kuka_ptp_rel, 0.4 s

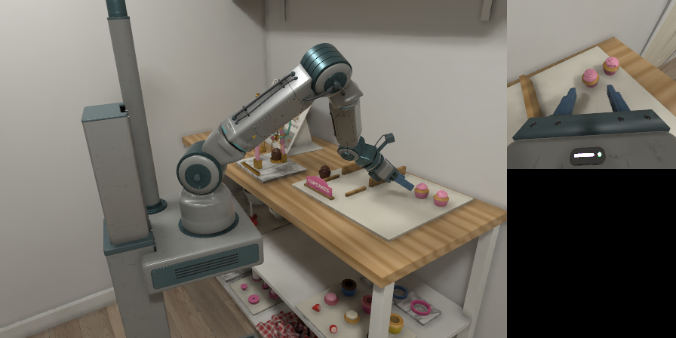R joints 25 49 38 112 -134 47 -49, 701 -20 930, 77 -25 -59, -31 -95 1, 58. Torso joints 547. Base. Camera -108 -881 1464, 30 87 -39, 94 -35 -5

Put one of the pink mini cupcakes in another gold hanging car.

PTP_REL {A1 -0.66, A2 5.20, A3 -1.12, A4 -6.14, A5 -2.00, A6 -1.15, A7 -1.18}
SET_torso({t1 1.0})
